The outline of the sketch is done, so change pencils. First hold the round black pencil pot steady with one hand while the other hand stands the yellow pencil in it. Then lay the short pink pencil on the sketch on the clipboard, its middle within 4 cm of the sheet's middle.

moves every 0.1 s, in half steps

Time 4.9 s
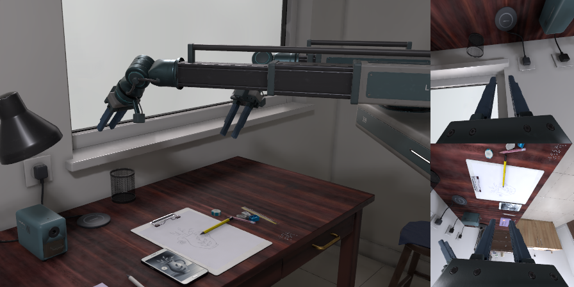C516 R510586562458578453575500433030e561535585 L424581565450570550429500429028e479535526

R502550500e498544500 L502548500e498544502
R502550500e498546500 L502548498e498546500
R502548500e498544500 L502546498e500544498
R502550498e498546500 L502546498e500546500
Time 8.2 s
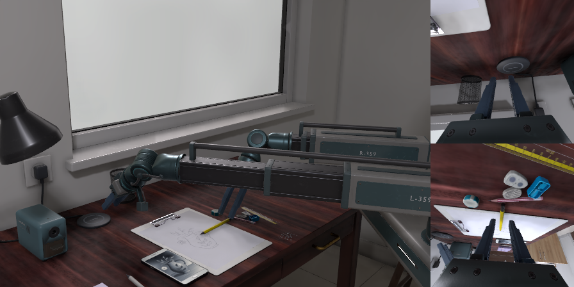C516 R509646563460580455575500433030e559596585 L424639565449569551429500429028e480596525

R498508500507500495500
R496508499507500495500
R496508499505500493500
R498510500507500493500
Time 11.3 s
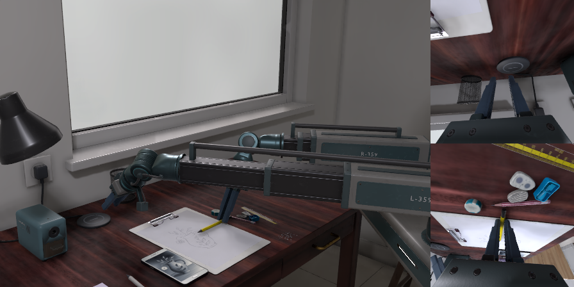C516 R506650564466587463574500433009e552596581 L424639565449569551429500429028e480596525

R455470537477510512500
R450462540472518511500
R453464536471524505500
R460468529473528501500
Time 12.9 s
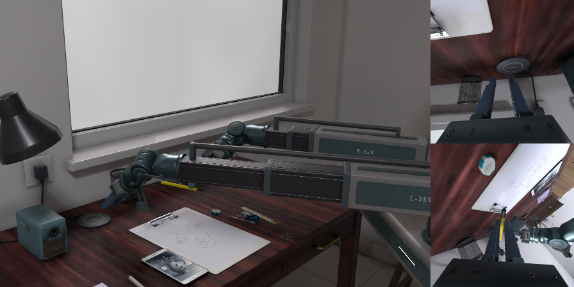C516 R481631583438556445507434425009e543596606 L424639565449569551429500429028e480596525

R483476513469524490500
R483474513469524490500
R481474513469522490500
R483474513469522490500
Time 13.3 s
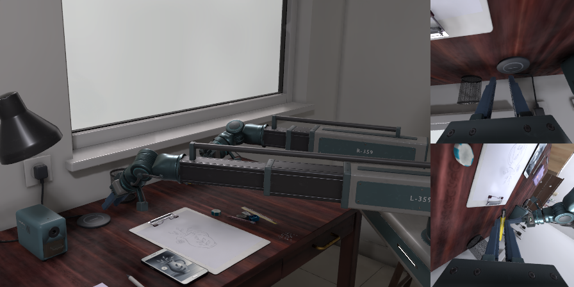C516 R477627586433549444490419442009e542596609 L424639565449569551429500429028e480596525

R483474513469520490500
R483472513467520490500
R481472513467520490500
R483472513467520490500
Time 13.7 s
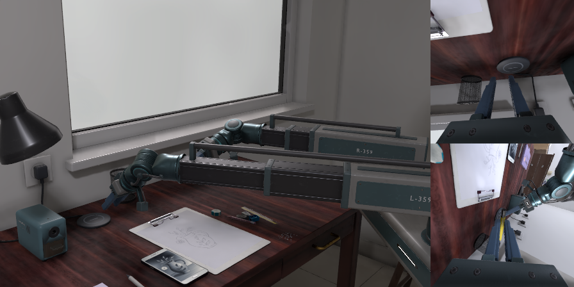C516 R473622589428541444476410465009e541596612 L424639565449569551429500429028e480596525

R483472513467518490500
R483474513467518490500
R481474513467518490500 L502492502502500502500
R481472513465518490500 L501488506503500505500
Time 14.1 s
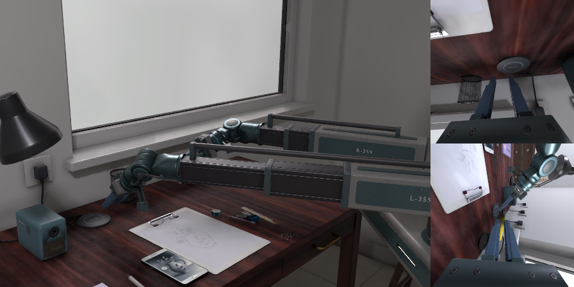C516 R469617592423533445465407492009e540596614 L424639565448568552429500429028e480596525

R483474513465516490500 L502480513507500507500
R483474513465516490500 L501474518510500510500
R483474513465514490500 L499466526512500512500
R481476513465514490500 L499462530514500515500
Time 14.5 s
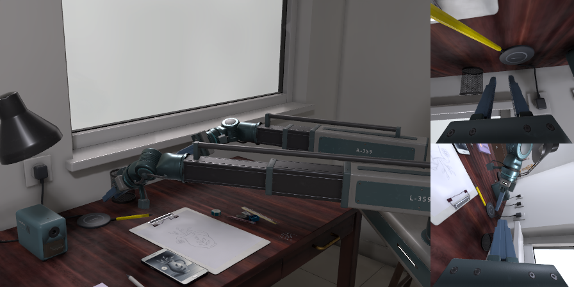C516 R465612595420526446458411520000e538596616 L424634570443560557429500429028e482596527

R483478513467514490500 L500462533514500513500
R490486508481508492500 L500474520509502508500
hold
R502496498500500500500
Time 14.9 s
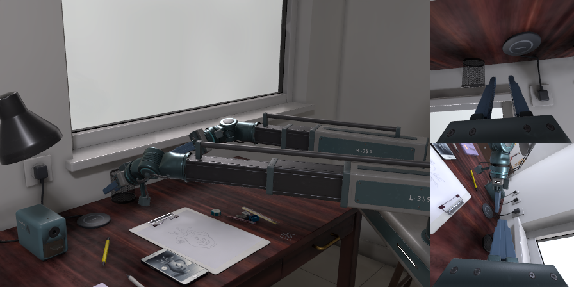C516 R463611597418523447455416532000e536596618 L423630574441554560429500430028e484596528

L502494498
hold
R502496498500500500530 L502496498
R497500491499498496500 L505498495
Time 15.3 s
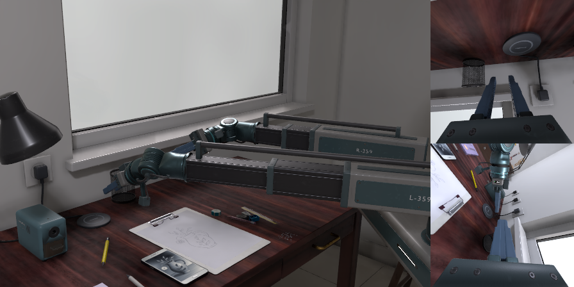C516 R463611597418523447456416532000e537596617 L423630574441554560429500430028e484596528

R492508478497494491500 L512498488
R482518462495488483500 L527502474498498498500
R475528447492482476500 L543506463496496497500
R471534436491480470500 L551508454495496495500
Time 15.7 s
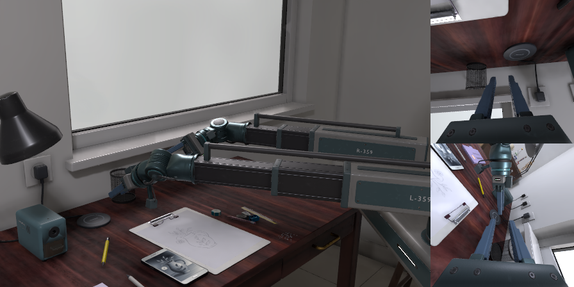C516 R459616588428532438441425531030e529596616 L430631568441556558430500429028e489596525

R470536432494480468500 L556508449495496495500
R470536432496480469500 L556508447495496495500
R468536431498482467500 L556508447495496495500
R466536429500482465500 L556508447495496495500
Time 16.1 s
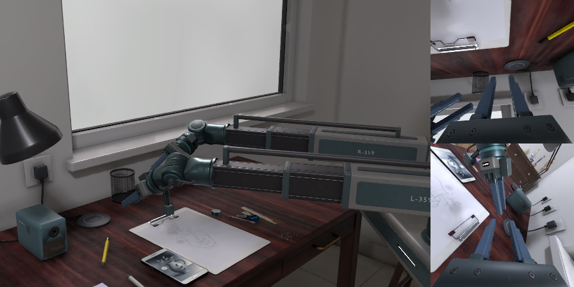C516 R452624573446545429421443524030e511596610 L441634557441560554432500426028e500596517

R466536429502482466500 L556508447495494495500
R467536427504482466500 L556508447495494495500
R465536425506484467500 L556508447495496495500
R463536422510484467500 L558510448495496493500
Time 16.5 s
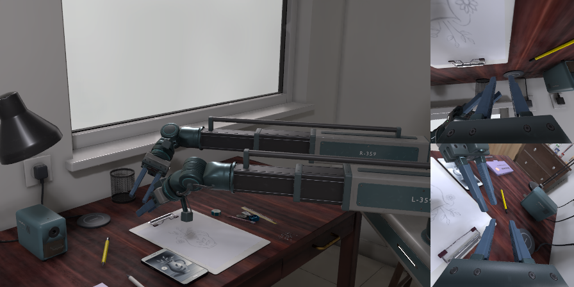C516 R444632558468558425407464511030e491596600 L453636546442564550435500424028e512596510

R463534422512486468500 L558508450495496493500
R462534420514486468500 L556508449495496495500
R460536418518486469500 L556508449495496495500
R460536416519488473500 L553508453497496495500
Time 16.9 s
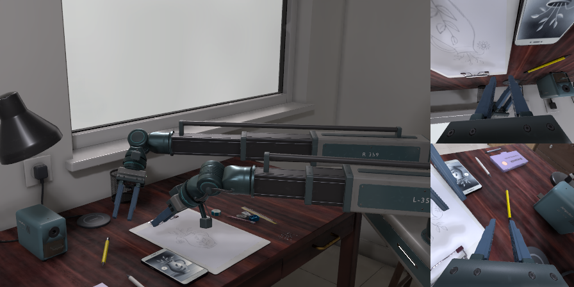C516 R435641541491571430401486499030e469595583 L465639535443568546437500422028e523595503

R462532418521490475500 L546506458497496495500
R469524433518492481500 L534504468
R478514453512494488500 L522502480498498498500
R488506476507496493500 L512500490
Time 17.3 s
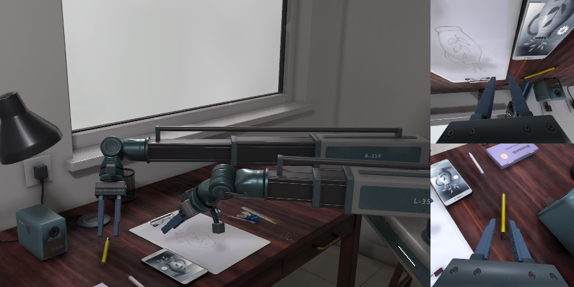C516 R429646528504579439400499492030e453596566 L471640529444570544439500421028e531596498

hold
hold
L502496500
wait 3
R502496498 L502496502
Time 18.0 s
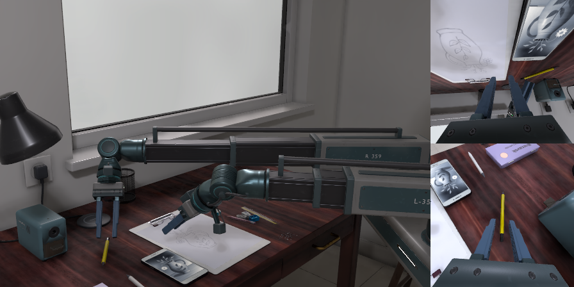C516 R429646528505579439400500492030e451596565 L471640529444570544439500421028e531596498

hold
hold
hold
R500498500502500500500
R500504500506498501500
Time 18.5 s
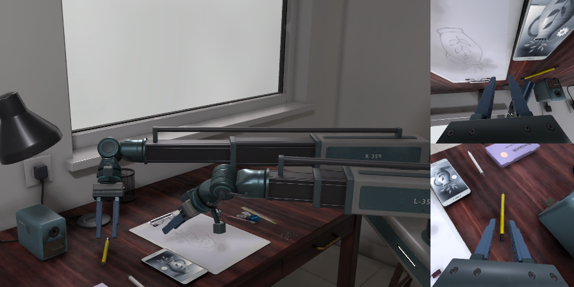C516 R429646528505580440400500492030e451596564 L471640529444570544439500421028e531596498

R502508500510496502500
R502508502512496502500
R500508502512496500500
R500508502512496500500
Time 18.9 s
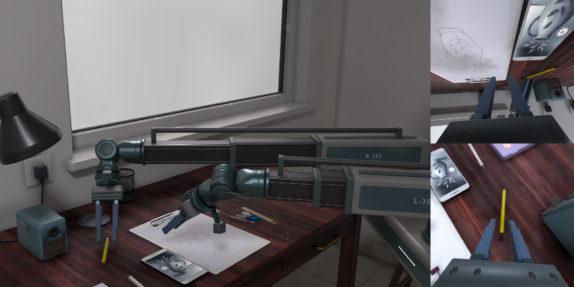C516 R428649528506585447401500489030e450596561 L471640529444570544439500421028e531596498

R502508500512496502500
R502508500510498502500
R502506498508500501500
R500504500508500501500
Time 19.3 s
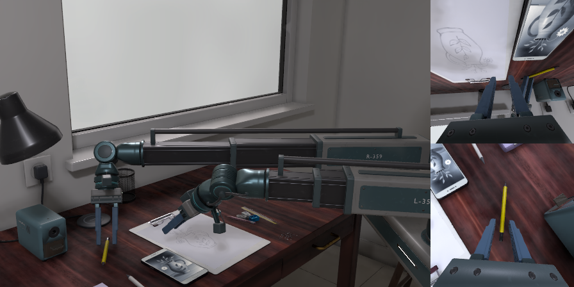C516 R429651528506588453401500488030e450596558 L471640529444570544439500421028e531596498

R502502500506500501500
R502502500508500501500
R502496500500500500500
R500498500498500500500
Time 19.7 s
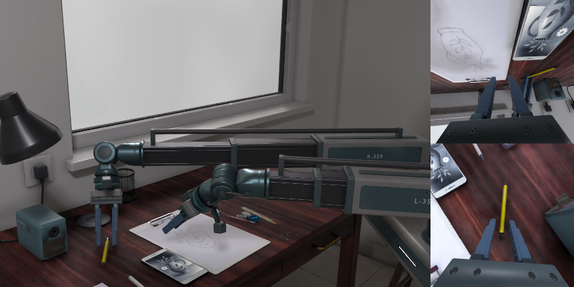C516 R428652528506589454401500488030e450596556 L471640529444570544439500421028e531596498

hold
R502498500
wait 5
R502496500500500500477
R502496500498500500500
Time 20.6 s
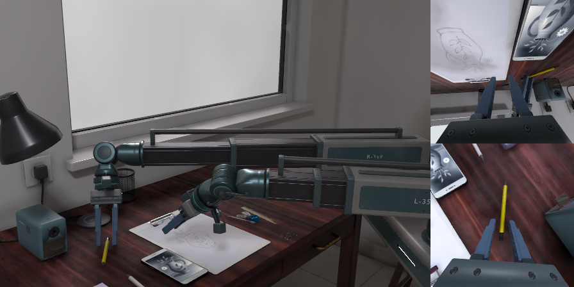C516 R429652528506589454401500488030e450596556 L471640529444570544439500421028e531596498

hold
hold
hold
hold
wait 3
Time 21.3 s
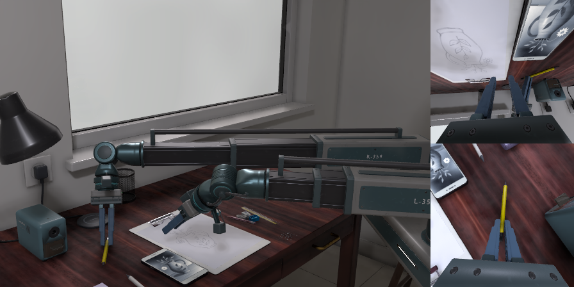C516 R429652528506589454401500488009e450596557 L471640529444570544439500421028e531596498

R513488517492500501500
R526478533484500499500
R543466555475498502500
R549458566469494504500
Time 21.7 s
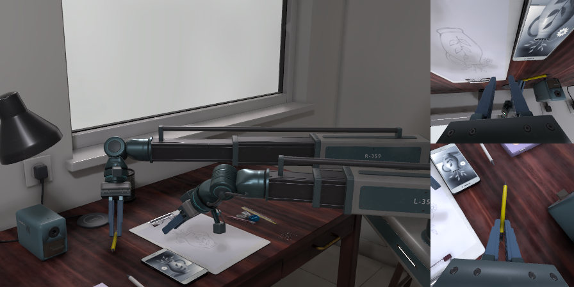C516 R435647536506582443401498487009e455596567 L471640529444570544439500421028e531596498

R548454570467490512500
R540454562470488519500
R531458554475486526500
R524464547478488531500
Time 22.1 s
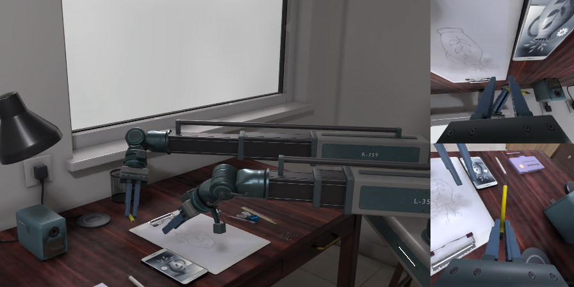C516 R442639549500569427404479480009e466596588 L471640529444570544439500421028e531596498

R521468540484490532500
R520470536486490534500
R516470533488490534500
R513472531491490537500
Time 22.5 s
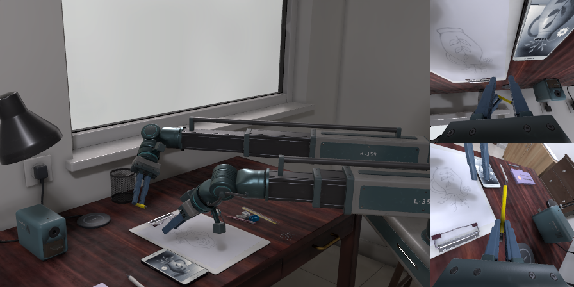C516 R446634557490560420414454477009e476596599 L471640529444570544439500421028e531596498

R511474530493492537500
R511474528493494537500
R511474528495496538500
R509474526497496538500
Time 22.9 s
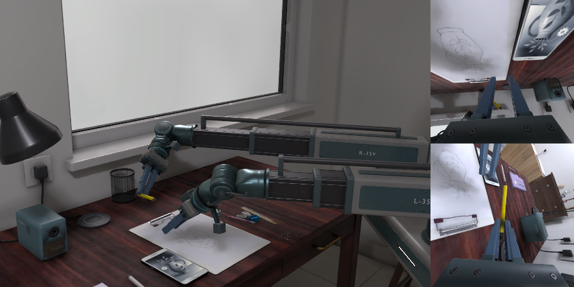C516 R448629563477552418432431475009e485596606 L471640529444570544439500421028e531596498

R507474528499496538500
R507472528499496538500
R508472526501498539500
R508474526503498539500
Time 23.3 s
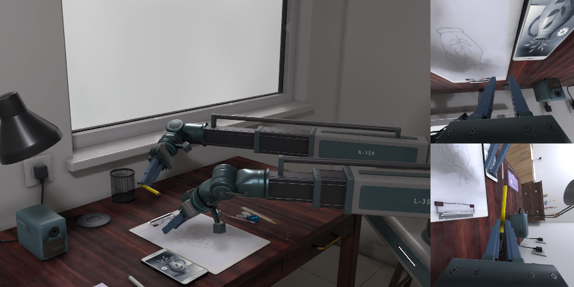C516 R449624569465544417454415473009e493596612 L471640529444570544439500421028e531596498

R508474526505500538500
R505474527505500538500
R505472527505502538500
R504474525507502538500
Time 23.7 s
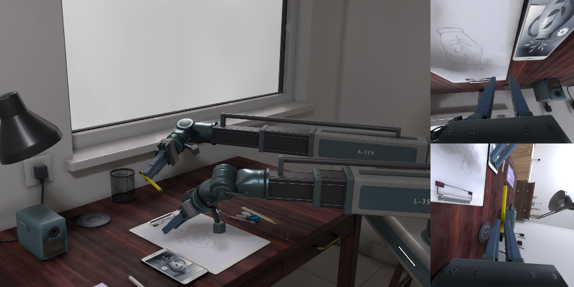C516 R450619575454537419479407470009e501596615 L471640529444570544439500421028e531596498

R506474525509502538500
R504474525512502537500
R504476525514504537500
R502476525514506535500 L500496502
